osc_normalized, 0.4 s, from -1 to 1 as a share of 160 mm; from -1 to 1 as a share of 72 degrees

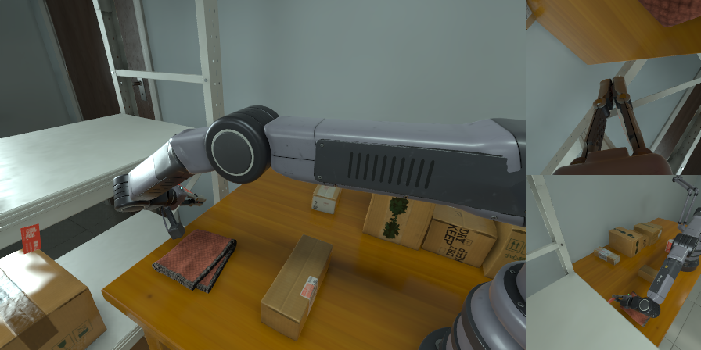R 512 350 85, 60 -57 -55, -1 69 -73, 1. Camera -54 335 436, 86 -24 -45, -26 -96 1

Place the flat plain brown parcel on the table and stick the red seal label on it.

[-0.145, -0.222, 0.042, -0.009, 0.070, -0.129, 1.00]
